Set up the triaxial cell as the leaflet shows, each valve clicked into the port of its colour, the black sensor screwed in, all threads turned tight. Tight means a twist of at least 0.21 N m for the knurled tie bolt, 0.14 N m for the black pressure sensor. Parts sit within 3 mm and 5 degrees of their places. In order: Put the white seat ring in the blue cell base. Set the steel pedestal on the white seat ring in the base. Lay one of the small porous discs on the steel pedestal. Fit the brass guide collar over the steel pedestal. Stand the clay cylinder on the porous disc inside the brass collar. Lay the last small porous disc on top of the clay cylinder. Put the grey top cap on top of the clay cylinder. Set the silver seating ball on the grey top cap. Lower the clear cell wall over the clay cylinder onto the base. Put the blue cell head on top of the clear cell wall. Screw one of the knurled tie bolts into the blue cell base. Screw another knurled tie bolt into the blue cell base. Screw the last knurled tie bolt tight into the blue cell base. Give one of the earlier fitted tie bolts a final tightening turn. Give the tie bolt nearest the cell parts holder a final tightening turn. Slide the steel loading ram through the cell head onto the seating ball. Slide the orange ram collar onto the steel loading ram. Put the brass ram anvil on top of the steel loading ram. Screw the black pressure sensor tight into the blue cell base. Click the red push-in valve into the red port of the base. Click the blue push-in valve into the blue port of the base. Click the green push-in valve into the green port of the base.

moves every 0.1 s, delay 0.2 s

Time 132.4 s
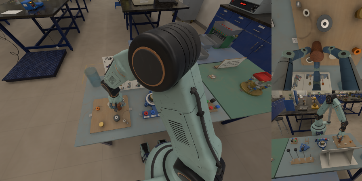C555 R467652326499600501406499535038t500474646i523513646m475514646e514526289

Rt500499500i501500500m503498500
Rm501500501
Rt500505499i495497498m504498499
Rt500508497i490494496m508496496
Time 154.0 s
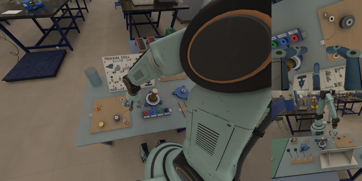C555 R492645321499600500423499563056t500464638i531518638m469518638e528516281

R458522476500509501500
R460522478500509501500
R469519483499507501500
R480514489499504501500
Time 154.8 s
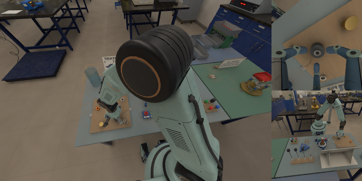C555 R465660306499600500436500577056t500464638i531518638m469518638e509525283

hold
R500506500
R500513501
R500517501
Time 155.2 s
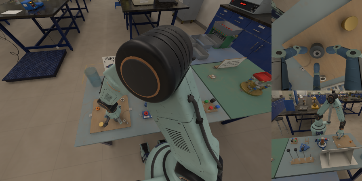C555 R465660306498600500436499577056t500464638i531518638m469518638e509526284

R499516501
R500511500
hold
hold
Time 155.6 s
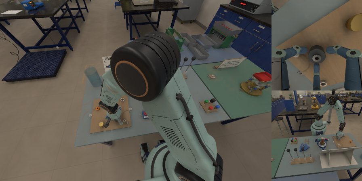C555 R465667306499600500436499577056t500464638i531518638m469518638e505530286

hold
Rt500504497i496497495m504498495
Rt500505495
Ri496498496m504498496
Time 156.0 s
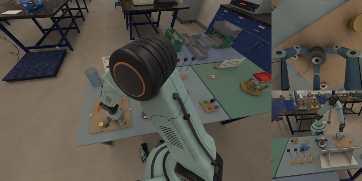C555 R465668306499600500436499577054t500465637i530517637m470517636e505530286

Ri496498499m504498499
Ri495498500m505497500
Rt500501500i498499500
Rt500503499i500500499m500500499
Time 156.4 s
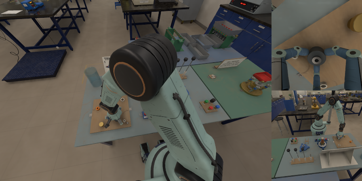C555 R465667306499600500436499577045t500468633i526515633m474514633e505530286

Rt500501500i496498498m504499498
Rt500503499i491496496m508496496
Rt500505498i488494494m511494494
Rt500506498i490495495m510495495
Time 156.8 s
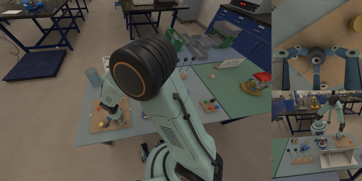C555 R465668306499600500436499577043t500469633i525514633m475514633e505530286

hold
hold
R502493501
R505486503500499500500
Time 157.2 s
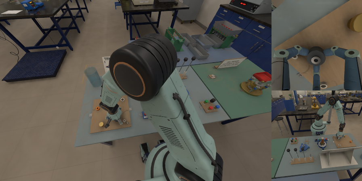C555 R465667306499600500436499577042t500469633i524513632m475513632e505530286

R515480509500497500500
R526476515500495500500
R535474520500493500500
R539473522500491500500
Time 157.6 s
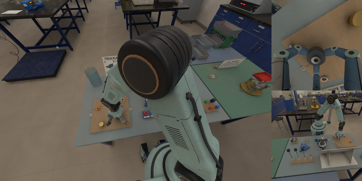C555 R472659310498600500433499574042t500469633i524513632m475513632e513524285

R541473523501491499500
R542474523501491499500
R542474524500491499500
R541474524500491499500
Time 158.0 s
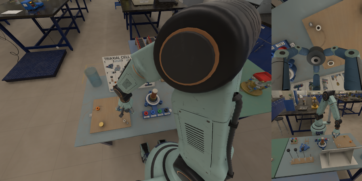C555 R489648320498600501424498564042t500469633i524513632m475513632e528516282

R541474524500491499500
R541474524500491499500
R541474524500491499500
R541475524501492499500
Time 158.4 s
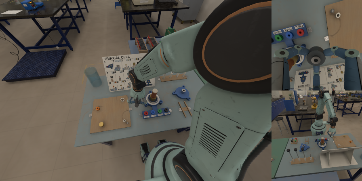C555 R508636330498600500415498553042t500469633i524513632m475513632e539511277

R542474525501491499500
R542475524500491499500
R536480521500493499500
R530486518500494499500
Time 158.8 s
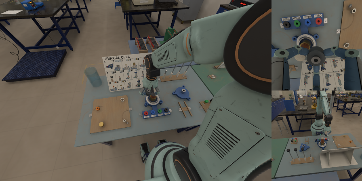C555 R526625341498600501409498541042t500469633i524513632m475513632e546509274

R519495512500496499500
R509503506500498499500t500506497i491496497
R503507502
R501507500
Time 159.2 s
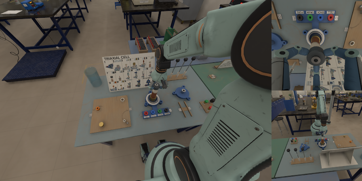C555 R535622346499600501406499535042t500469633i524513632m475513632e548510275

R500504500
hold
hold
hold
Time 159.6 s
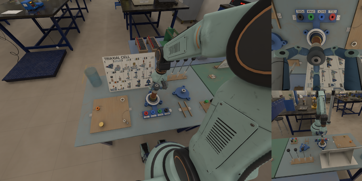C555 R535624346499600501406499535042t500470633i525514633m476513632e547510277

R500501500
R500503500
R500504500499500500500t500506497i491495496m509496497
R500504500498500500500
R501504500
R501504500499500499500
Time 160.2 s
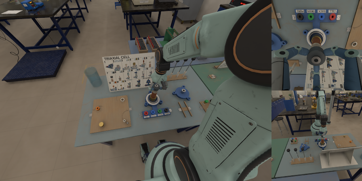C555 R535625346499600500406500535042t500470633i525514633m476513633e547511278

R500505500
R500505500499500500500
R500505500
R500506500
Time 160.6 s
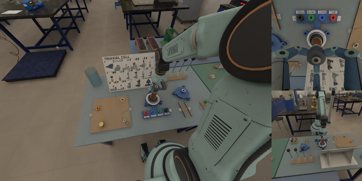C555 R536628346500600498406501535042t500470633i525514633m476514633e547512280

R500506499
R500505499
R500505500
R500506500
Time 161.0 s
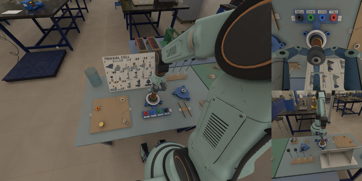C555 R536630346500600498406501535042t500470633i525514633m476514633e547512281

R500506500
R500505500
R500505500
R500506500
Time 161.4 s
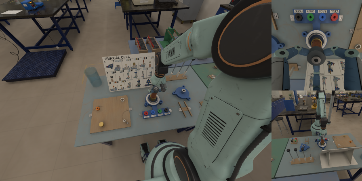C555 R536633346500600498406501535042t500470633i525514633m476514633e546513283

R500506500
R500505500
R500504500
hold
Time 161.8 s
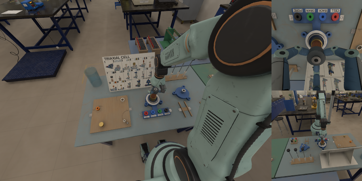C555 R536635346500600498406501535042t500470633i525514633m476514633e546514284

R500500500
hold
Ri490496496
hold
hold
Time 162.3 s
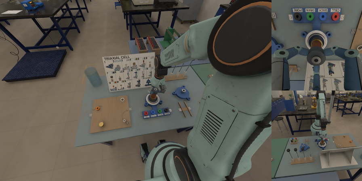C555 R536635346500600498406501535042t500470632i525514633m476514633e546514284

hold
Rt500505498i492497497m507496497
Rt500502499i497499499m503498499
Rt500499500i501500500m499500500
Rt500497500i503501500m498502500
Rt500495503i504502501m496503501
Rt500495504i506504504m494504504
Rt500498503i504503504
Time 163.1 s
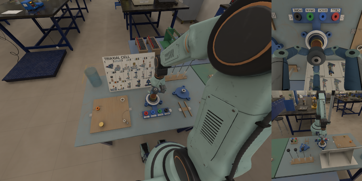C555 R536635346500600498406501535046t500467633i527515633m474515633e546514284

Rm498501502
Rt500501500m500500501
Ri499500500
R500499500
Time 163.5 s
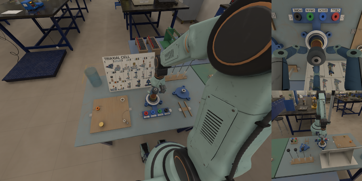C555 R536635346500600498406501535056t500465636i532518637m469518636e546514284

R500491500
R500482500
R499475499t500500501
R498474498
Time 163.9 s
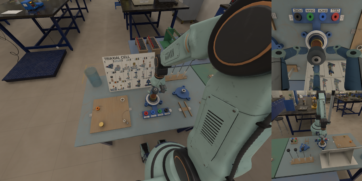C555 R536633346500600498406501535055t500465636i531518637m469518637e547513282

R492484492500501500500
R483497484500502500500
R474511475500504500500
R468520469500505500500
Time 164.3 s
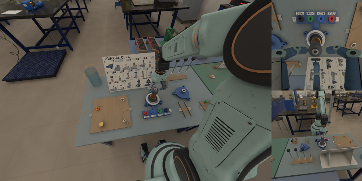C555 R533624344500600498407501536055t500465637i531518637m469518637e547510276

R466526467501505500500
R466528467501505500500
R467528468500504501500
R467527468500504501500
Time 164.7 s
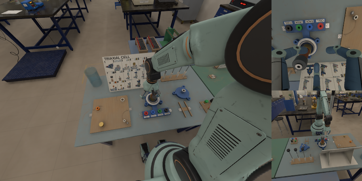C555 R519633330500600499410501543055t500465637i531518637m469518637e543510274

R467527468500505501500
R466528468500505501500
R466528467500505501500
R467528468500505501500
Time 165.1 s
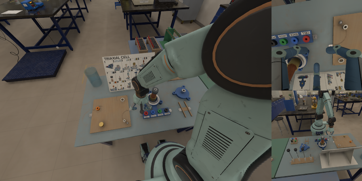C555 R504646316500600500413500549055t500465637i531518637m469518637e534512278

R468528469500505501500
R470527472500504501500
R478523479500503501500
R487516487500502501500
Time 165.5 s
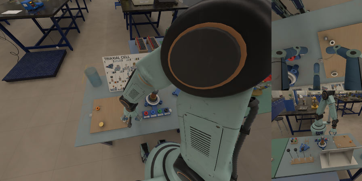C555 R490658302500600500417500556055t500465637i531518637m469518637e521518281

R494508494
R498503498
hold
hold
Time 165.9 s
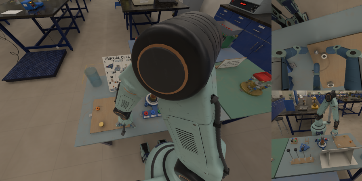C555 R485664297499600500418499557055t500465637i531518637m469518637e516521282

Rt500510496i491495496m509495496
R500501500500498500500t500502499i497498499m503499499
R500501501500496500500t500498499i499499496m501499496
R500501501500496500500t500503499i501501500m499501500
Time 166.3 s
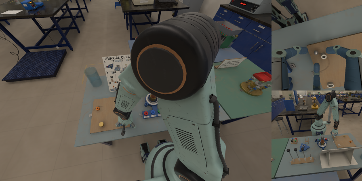C555 R485664297499600500418499557045t500470635i527516635m473515635e516521282

R501501500500497500500t500501500i498499499m502499499
R501501500500496500500t500499499i499499499m502499499
R500501500500496500500t500501498i498499499
R500501500500496500500i495497499m505497499
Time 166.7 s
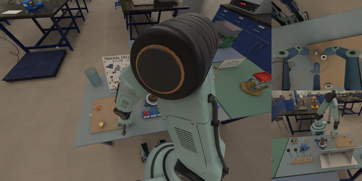C555 R485664297499600500415499552045t500470635i526515634m474515634e515521283

R500501500500496500500t500503499
R501501500500496500500t500505500
R501500500500496500500t500505498i497498498m503498498
R500500500500496500500t500503500i499500500m501500500
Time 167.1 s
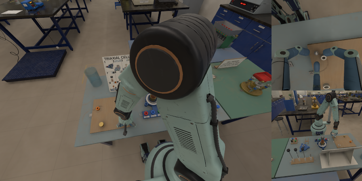C555 R485665297499600500412499547037t500472633i522513633m478513633e515522283

R500502501t500501499i497498499m503498499
R500504500500499500500t500500501i500500501m499500501
R500505500
R500506500
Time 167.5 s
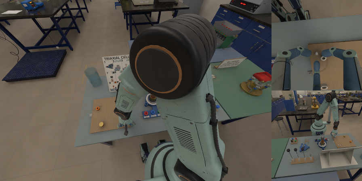C555 R485665297499600500410499543030t500476632i519511632m481511632e515522283

R500506500
R500505500
R500505500
R500505500
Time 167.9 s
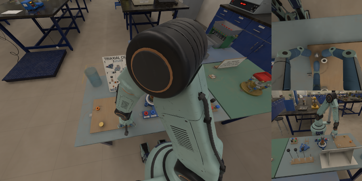C555 R485668297499600500410499543032t500476633i520512633m479512633e513524285

R500505500
R500505500
R500500500
Ri501501500
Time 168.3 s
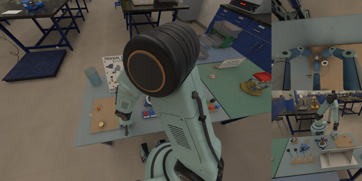C555 R485670297499600500410499543032t500476633i520512633m479512632e512525286

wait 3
Rt500501500
Rt500502500i499499500m501500500
Rt500505500i496497500m505498500
hold
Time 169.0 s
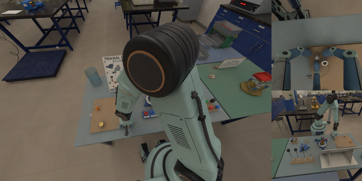C555 R485670297499600500410499543032t500477633i521512632m479512633e512525286

R500501500t500504500i496498500m504498500
Rt500503500i496498500m504497500
Rt500503500i496498500m504497500
Rt500503500i496498500m504497500
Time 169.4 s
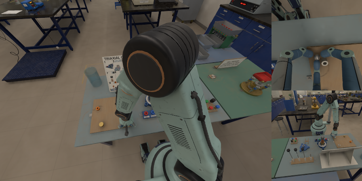C555 R485670297499600500410499543021t500482633i516509633m484509632e512525286

Rt500504500i496498500m504498500
R500501500t500504500i496498500m504498500
Rt500500499i498499499m502499499
Rt500502497i495497496m505497496
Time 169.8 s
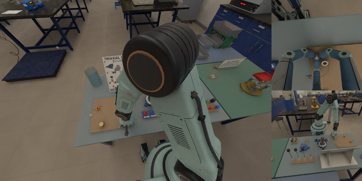C555 R485670297499600500410499543013t500485633i513508633m488507633e512525286

Rt500505496i492495494m508496494
Ri492495494m508496494
hold
hold
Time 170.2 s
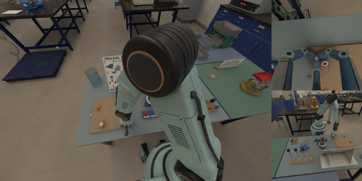C555 R485670297499600500410499543011t500485631i512507632m489506631e512525286

hold
hold
R500501500
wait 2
R500492500
R501482501
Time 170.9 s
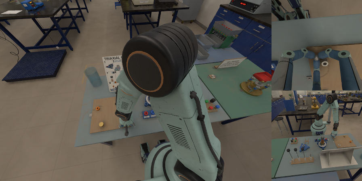C555 R485670297499600500410499543011t500486631i512507631m489506631e512525286

R506471506
R511463511500499499500
R518462517
R524465523500499500500
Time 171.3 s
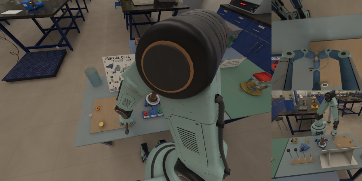C555 R488658300499600500409499542011t500485631i512507631m489506631e521518280

R529471528500499500500
R531475531500498500500
R532477532
R533479532500499499500
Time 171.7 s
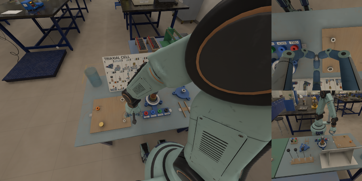C555 R500645311498600500408498540011t500485631i512507631m489506631e535511275

R534479533500498499500
R534479534
R533480533501499499500
R533480533501498499500
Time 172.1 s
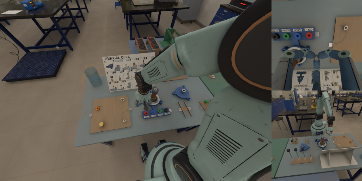C555 R514635326498600500408499538011t500485631i512507631m489506631e543509273

R534480533
R533482532500499499500
R528485528500499499500
R522490522501499499500
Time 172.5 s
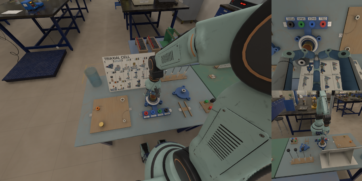C555 R529626340499600500407499536011t500485631i512507631m489506631e546509274

R514499513501499499500m507496496
R506506506
R502508502
R500506501
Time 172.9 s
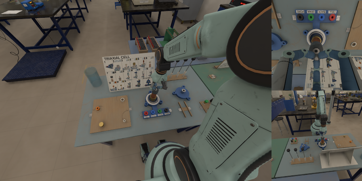C555 R536625346499600501406499535011t500485631i512507631m489506631e547510277

R500504500
hold
hold
hold
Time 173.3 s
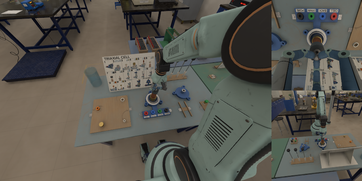C555 R536627346500600501406499535011t500485631i512507631m489506631e547511278

R499500500
R499502500
R499504499
R499504499
R500504499
R500505500
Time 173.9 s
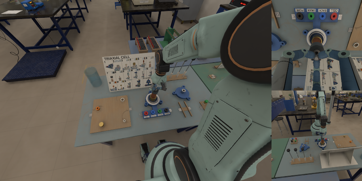C555 R536628346500600501406499535011t500485631i512507631m489506631e547511279

R500505500
R500505500
R500504500
R500500500
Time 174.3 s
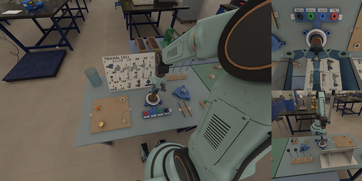C555 R536630346500600501406499535011t500485631i512507631m489506631e547512280

hold
hold
hold
hold
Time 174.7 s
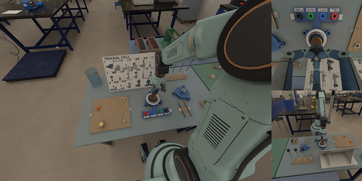C555 R536630346500600501406499535011t500486631i512507631m489506631e547512280

hold
Rt500504498i494497497m505496496
Rt500501499i498499499m502498499
R500500500t500499500i501500500m499500500
Rt500497500i503501500m498502500
Rt500496500i503502500m497502500
hold
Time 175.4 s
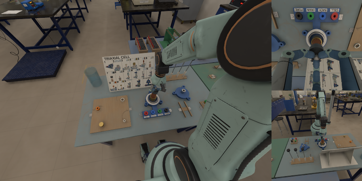C555 R536630346500600501406499535014t500484632i513507632m488506632e547512280

Rm498501500
Ri502501500m498502500
Rt500500501m498502501
Ri502501501
R500499500t500500501
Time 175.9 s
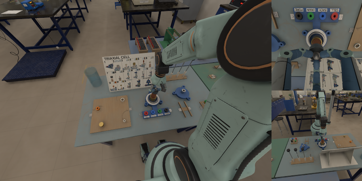C555 R536630346500600501406499535022t500480632i516509632m484509632e547512280

R500494500m499501500
R500488500
R500481500
R500475500
R500477500
